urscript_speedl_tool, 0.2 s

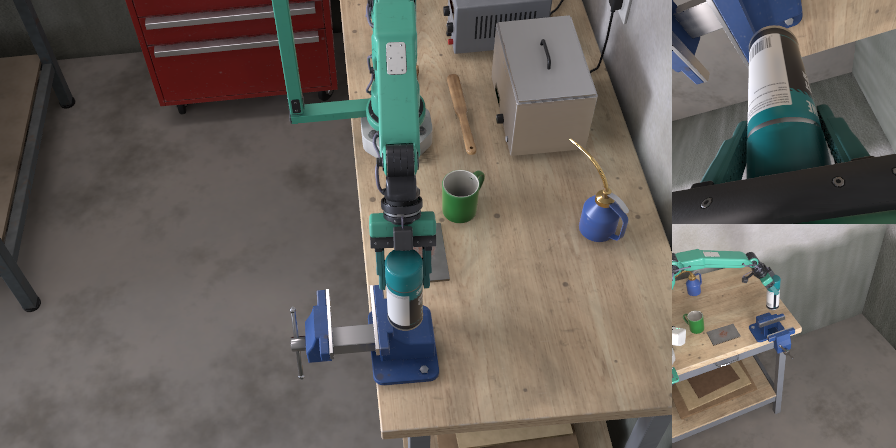R 24 1284 843, -1 86 -51, 100 0 -1, 65. Camera 1564, -6 80 60, 100 7 0

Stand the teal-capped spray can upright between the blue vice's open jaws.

speedl(in_tool([0.037, -0.252, 0.000, 0.22, 0.00, 0.37]), a=5)
rq_move(138)
